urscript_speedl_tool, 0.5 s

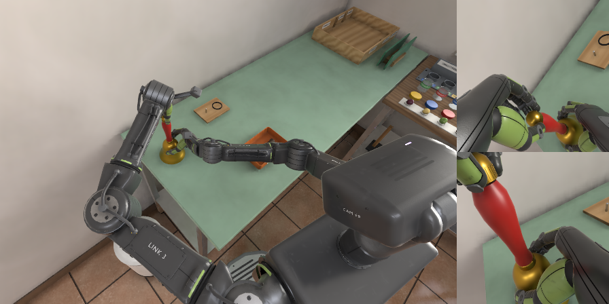R -172 793 582, -80 61 -1, -2 -1 100, 55, tips 15 10 124, 24 78 126, 7 83 125, -10 42 56, -22 42 51. L -166 641 580, -1 100 0, 33 0 -94, 17, tips 16 -32 123, 21 -64 125, 4 -65 126, -13 -59 121, -27 -61 110. Base. Camera 855, 6 82 57, 100 -7 0

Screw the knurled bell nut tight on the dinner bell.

speedl(in_tool([0.000, 0.000, 0.000, 0.00, 0.00, 0.00]), a=5) # right
rq_move(148) # right
set_thumb([0.000, 0.000, 0.000]) # right
set_index([0.000, 0.000, 0.000]) # right
set_middle([0.000, 0.000, 0.000]) # right
set_ring([0.000, 0.000, 0.000]) # right
set_little([0.000, 0.000, 0.000]) # right
speedl(in_tool([-0.006, 0.002, 0.002, 0.00, -0.01, 1.60]), a=5) # left
rq_move(249) # left
set_thumb([0.000, -0.007, -0.001]) # left
set_index([0.001, 0.004, -0.002]) # left
set_middle([0.002, 0.004, -0.002]) # left
set_ring([0.000, 0.002, 0.000]) # left
set_little([0.000, 0.000, 0.000]) # left
set_base([0.000, 0.000, 0.000])
